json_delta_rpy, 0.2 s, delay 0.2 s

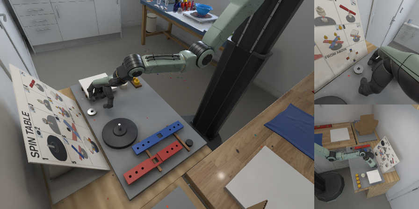R 790 -167 62, 35 14 -93, 35 -94 -1, 33, tips 21 21 133, 21 93 135, 8 52 89, -13 48 80. Base. Camera 933 363 606, -49 -50 -71, -79 61 11

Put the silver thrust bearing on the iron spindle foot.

{"arm": {"position": {"x": 6.2, "y": -0.2, "z": -4.4}}}
